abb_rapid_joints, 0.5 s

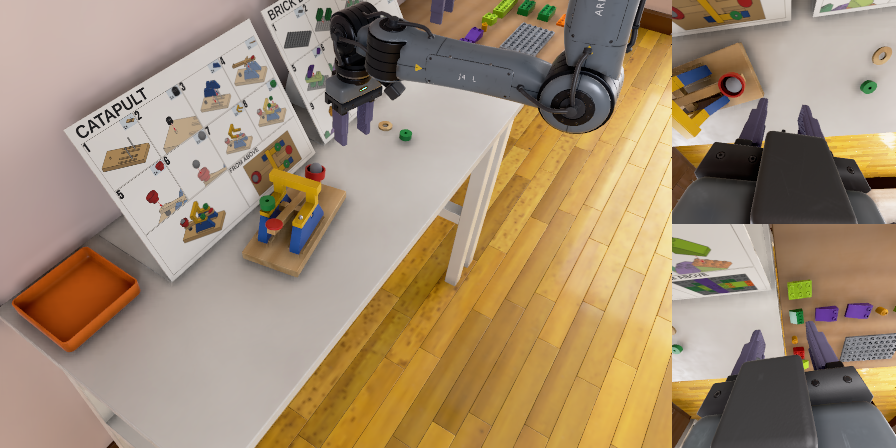R joints -9 -1 7 104 -3 -95 -4, 379 -281 138, 0 0 -100, 0 -100 0, 60. L joints -13 -1 1 105 -21 -93 -2, 354 222 125, 0 0 -100, -37 -93 0, 45. Torso joints 564. Base. Camera -33 975 782, 33 -59 -73, -87 -49 1
T_ROB_R: MoveAbsJ [-8.7,-1.3,6.8,103.7,-3.2,-94.9,-3.7], vmax, fine, tool0;
T_ROB_R: g_MoveTo 60.0;
T_ROB_L: MoveAbsJ [-12.6,-0.9,1.1,105.1,-20.8,-92.6,-2.4], vmax, fine, tool0;
T_ROB_L: g_MoveTo 45.3;
Set_torso [563.6];
Set_base [0.0,0.0,0.0];

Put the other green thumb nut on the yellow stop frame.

T_ROB_L: MoveAbsJ [-12.2,4.7,-22.3,100.7,8.1,-87.5,43.9], vmax, fine, tool0;
T_ROB_L: g_MoveTo 45.8;
